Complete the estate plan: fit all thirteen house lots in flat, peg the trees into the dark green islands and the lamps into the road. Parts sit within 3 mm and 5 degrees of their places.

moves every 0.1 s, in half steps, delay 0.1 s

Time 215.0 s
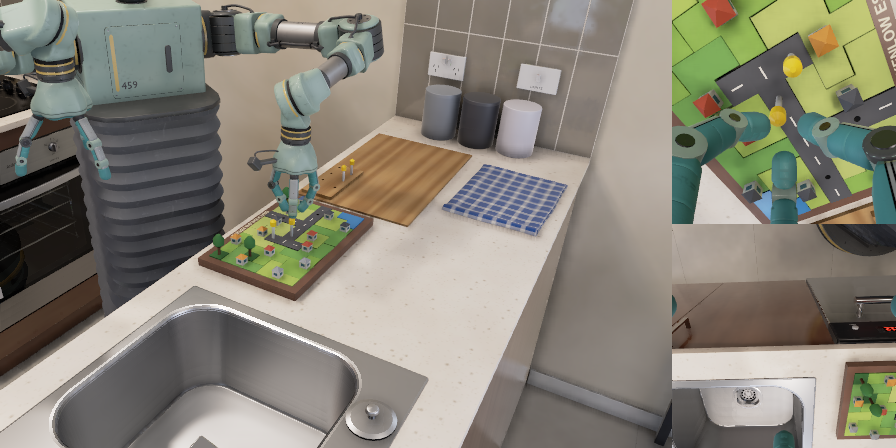C529 R390614498500600500587500550142t500418647i571541647m429541647e323573494 L488649534498600498411499546023t500520647i517491646m483490646e521575599

L546476628501494499500
L551484643501492499500
L551490648503492500500
L551496648503492500500
L551502648503492500500
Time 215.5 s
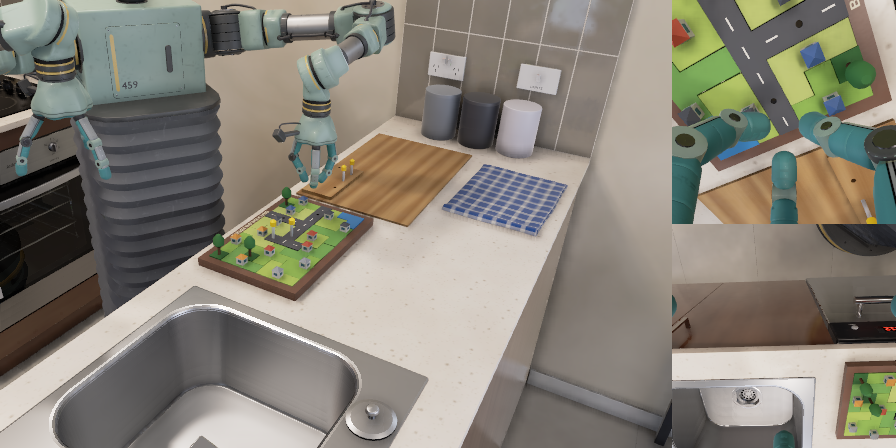C529 R391614499500600500587500550142t500418647i571541647m429541647e323573494 L497645560499600498409500542023t500520647i517491646m483490646e528573624

L550508644501494499500
L546512637503494497500
L540516624503494497500
L533520605501494499500
L527524586
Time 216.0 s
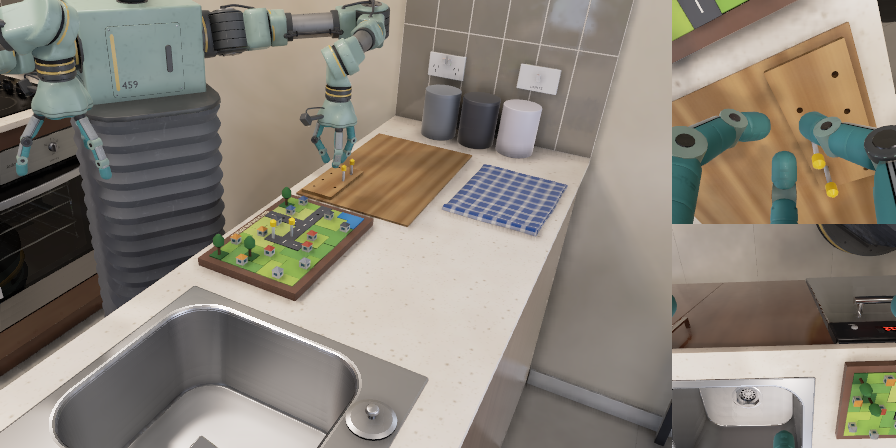C529 R391614499500600500587500550142t500418647i571541647m429541647e323573494 L510648593500600499407500537023t500520647i517491646m483490646e525582664

L520526563501496499500
L514526542
L506518522
hold
hold
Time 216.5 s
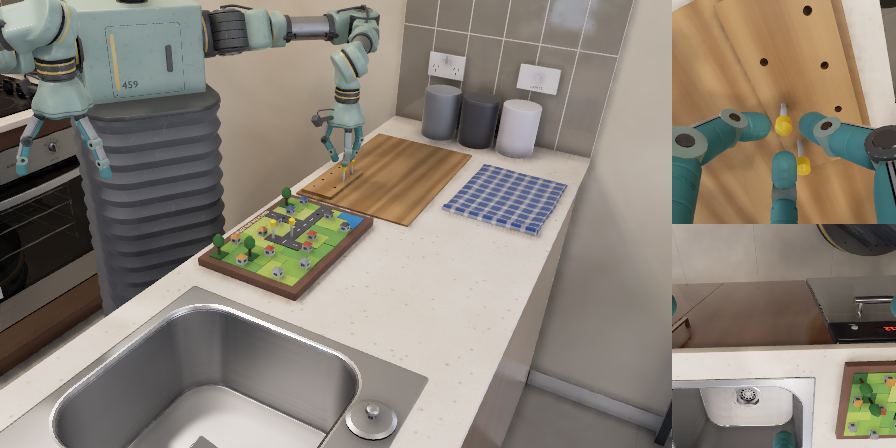C529 R391614499500600500587500550142t500418647i571541647m429541647e323573494 L514653604500600500406500535023t500520647i517491646m483490646e522586674

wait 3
L496496501
L496496498
L496496498
hold
hold
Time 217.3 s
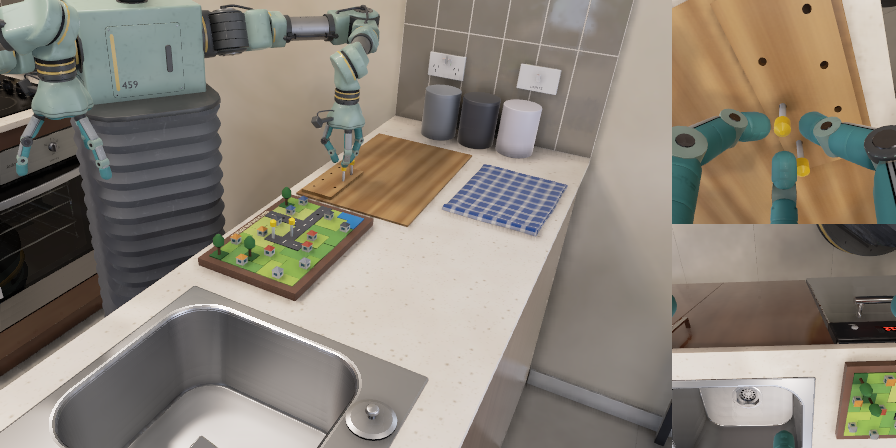C529 R391614499500600500587500550142t500418647i571541647m429541647e323573494 L514653604500600500406500535023t500520647i517491646m483490646e522586673

hold
L500506503
L503514503
L503520503
L500520503t500495500i497501501m503502501
L499516501
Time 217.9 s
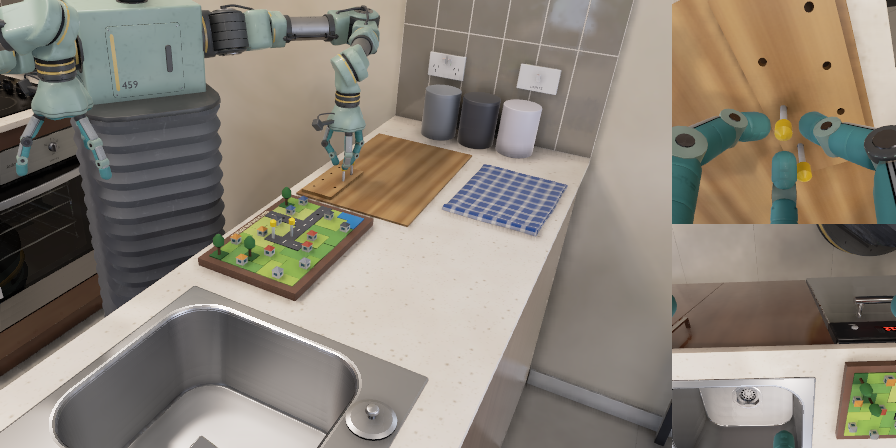C529 R391614499500600500587500550142t500418647i571541647m429541647e323573494 L514656604500600500406500535023t500520647i517491646m483490646e522587673

L499510501t500494500i496502500m504502500
Lt500494500i495503500m506503500
Lt500498499i496502498m504502498
Lt500495497i492505496m508505496
Lt500492496i490506494m510506494
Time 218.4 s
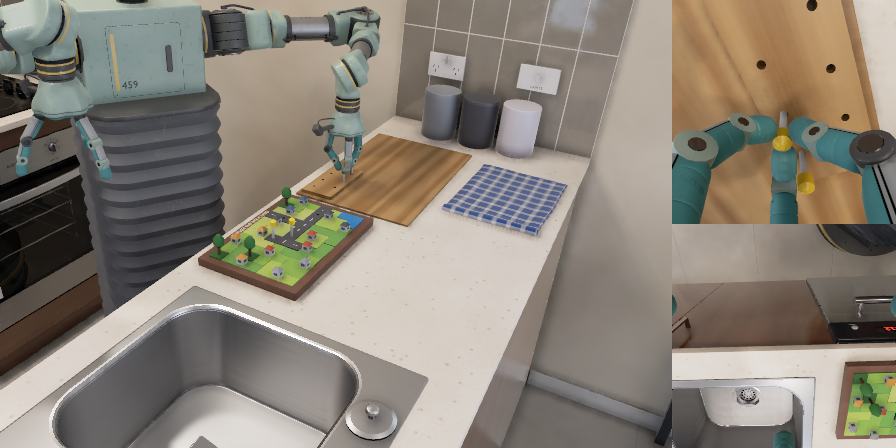C529 R391614499500600500587500550142t500418647i571541647m429541647e323573494 L514658604500600500406500535011t500512647i512493647m488493647e522587673

hold
Lt500493497i491504496
hold
Li491505496
hold
